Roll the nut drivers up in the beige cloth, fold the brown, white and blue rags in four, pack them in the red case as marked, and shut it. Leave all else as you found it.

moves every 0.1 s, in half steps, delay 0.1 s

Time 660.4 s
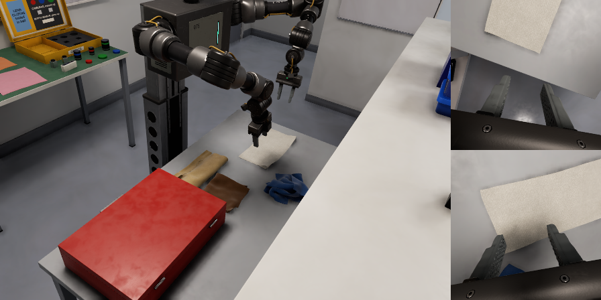C537 R551712550515596523554472579060e503610498 L582698616492599489409497541044e607603676

R551520534486500508500
R549522536489500508500
R548524534488500507500
R544526532486500508503
R535524526486500508500
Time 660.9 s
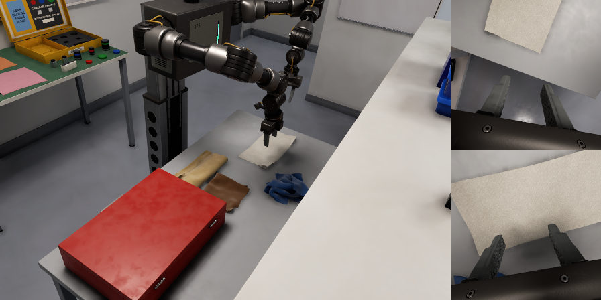C537 R563718558508599513556485582063e518614517 L582699616492599489409497541044e607603675

R527526520488500507500
R518528514491500504500e518536547
R511530512e513540530
R507532510497500502500e506542525
R508532507e504542522
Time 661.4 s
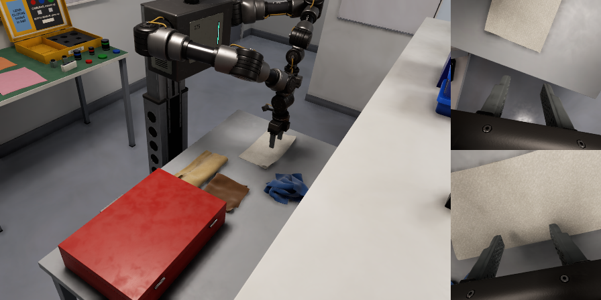C537 R570724563502600504556495583066e524622532 L582699617492599488409497541044e607604676

R506534508497500502500
R505532506
R504528505496500501500
R501520502
R500510500498500501500e499512508
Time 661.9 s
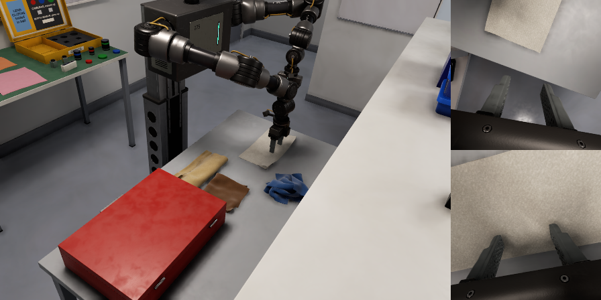C537 R571732565501600502556498583066e526630539 L582699616492599488409497541044e607603676

Re500510503
hold
hold
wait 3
R499498498
hold
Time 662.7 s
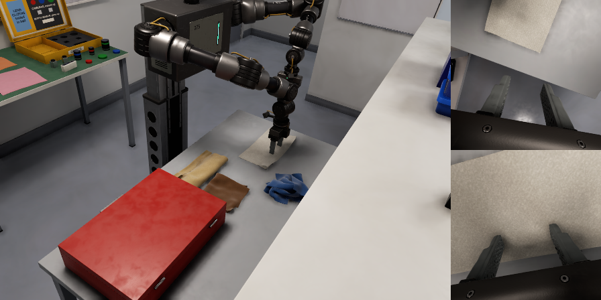C537 R571734565500600500556500583066e526632540 L582699616492599489409497541044e607603676

R499500498
hold
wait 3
R500502500
R500504500
R500506500
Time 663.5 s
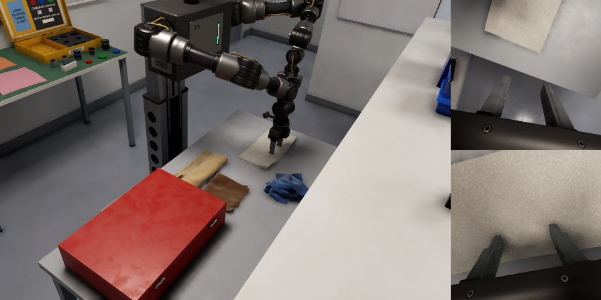C537 R571734565500600500556500583066e525632540 L582699616492599489409497541044e607603676

R500504500500500500493
hold
R500500500500500500492
R500502500
R500504500
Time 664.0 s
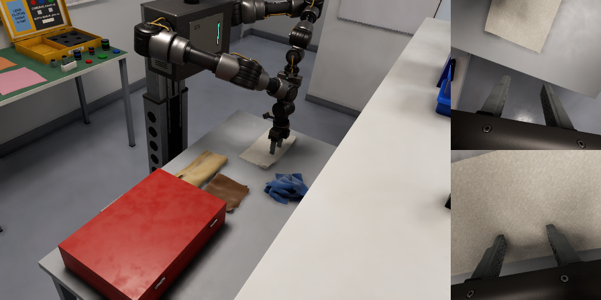C537 R571735565500600500556500583058e525633540 L582699616492599489409497541044e607603676

R498506501
R498506501500500500494
hold
hold
hold
R500506500500500500493
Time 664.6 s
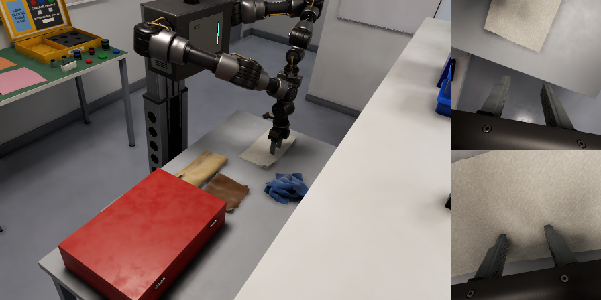C537 R571735565500600500556500583052e525633540 L582699616492599488409497541044e607603676

hold
hold
hold
R499506498500500500492
hold
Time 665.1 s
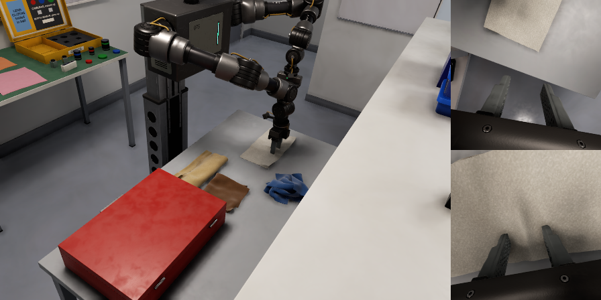C537 R571735565500600500556500583040e526633541 L582699616492599488409497541044e607603676

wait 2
R500504500500500500494
hold
R498506501
hold
R500506500500500500493
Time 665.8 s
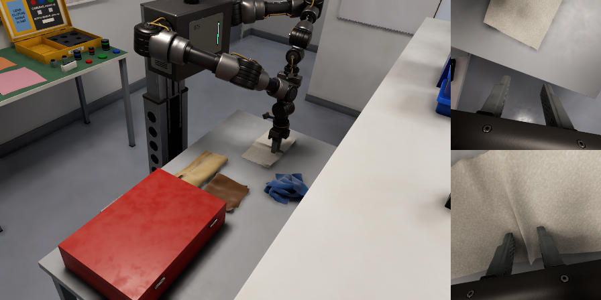C537 R571735565500600500556500583033e525633540 L582699616492599488409497541044e607603676

hold
hold
R499504498
R499506498500500500493
hold
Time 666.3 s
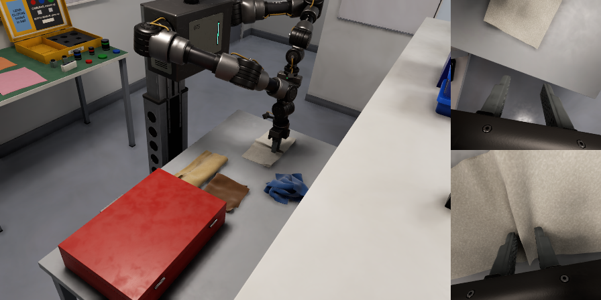C537 R571735565500600500556500583026e525633540 L582699616492599488409497541044e607603676

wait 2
R500504500500500500492
hold
R499506498
hold
R499506498500500500495
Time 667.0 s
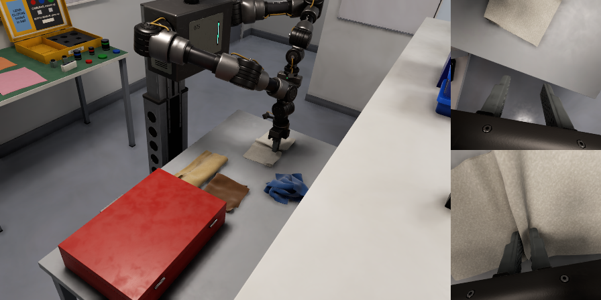C537 R571735565500600500556500583013e525633540 L582699616492599488409497541044e607603676

hold
hold
hold
hold
R500504500
hold
R500506500
hold
hold
hold
hold
hold
hold
hold
hold
hold
hold
hold
hold
R500504500
hold
R500506500
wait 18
R500504500
hold
R500506500
hold
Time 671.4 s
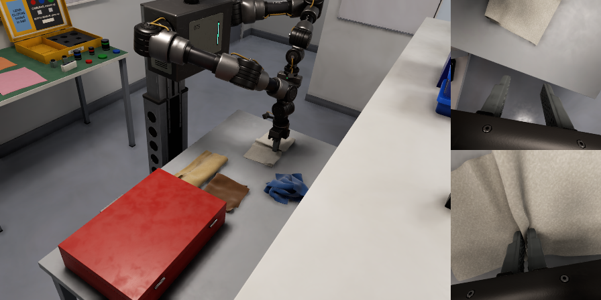C537 R571735565500600500556500583007e525633540 L582698616492599488409497541044e607603676

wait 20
R500504500
R498498501
R498494501
R500488500501500502495
R500484500
R500488500
hold
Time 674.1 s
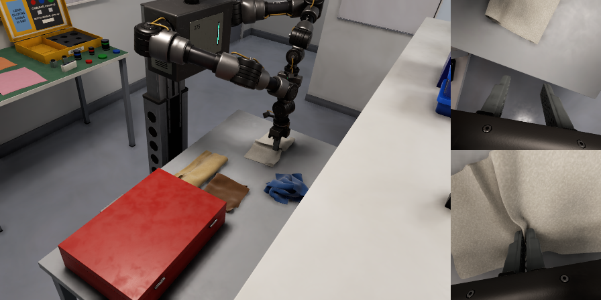C537 R571734565500600500556500583004e526632540 L582699616492599489409497541044e607603676

hold
hold
R498500501
hold
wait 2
R500484500
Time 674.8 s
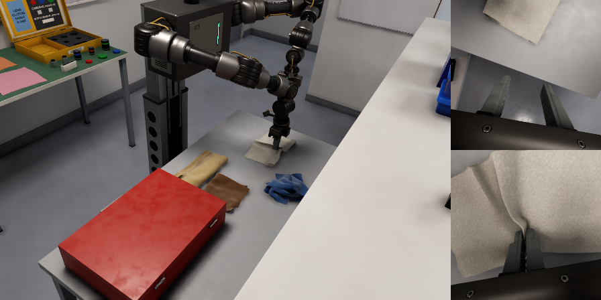C537 R571733565499600500556500583004e526631540 L582699616492599488409497541044e607603676

R502466499
R500448497
R499442498499500498500
R499440498
R499440498
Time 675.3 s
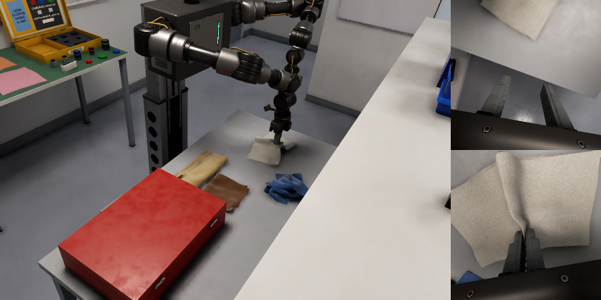C537 R571724565500600500556500583004e526625537 L582699616492599489409497541044e607603676

R498440497
R496444495
R494446492
R492448489
R489452486
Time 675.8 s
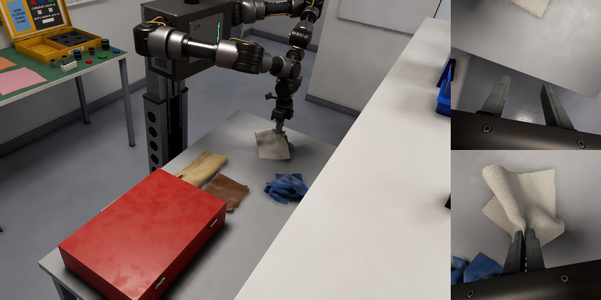C537 R571709564501600500556500583004e525614532 L582699616492599488409497541044e607603676

R487458482
R484462475
R480468470
R480474470
R481482474
